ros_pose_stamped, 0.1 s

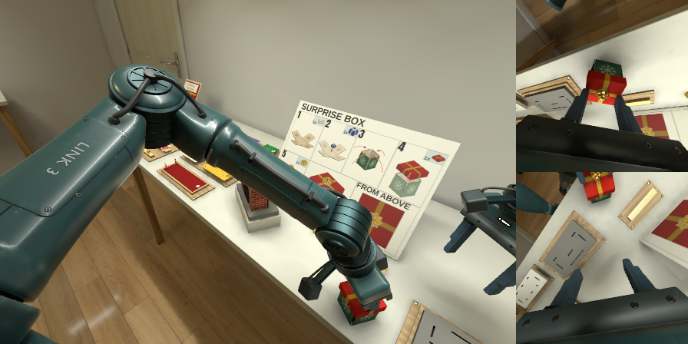R 468 -241 138, -7 13 -99, 87 49 0, 70. L 405 -79 74, 22 -34 -91, 85 53 0, 45. Base. Camera 113 29 508, 78 27 -57, 33 -95 0
right_pose: {position: {x: 0.4683, y: -0.2412, z: 0.1384}, orientation: {x: -0.505, y: -0.860, z: -0.035, w: 0.064}}
right_gripper: {position: 0.0701}
left_pose: {position: {x: 0.4051, y: -0.0791, z: 0.0744}, orientation: {x: 0.476, y: 0.854, z: -0.100, w: 0.182}}
left_gripper: {position: 0.0447}
base: {forward: 0.0000, left: 0.0000, turn_left: 0.000}

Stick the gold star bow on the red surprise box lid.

right_pose: {position: {x: 0.4685, y: -0.2414, z: 0.1383}, orientation: {x: -0.505, y: -0.860, z: -0.035, w: 0.063}}
left_pose: {position: {x: 0.4051, y: -0.0791, z: 0.0764}, orientation: {x: 0.476, y: 0.854, z: -0.100, w: 0.182}}
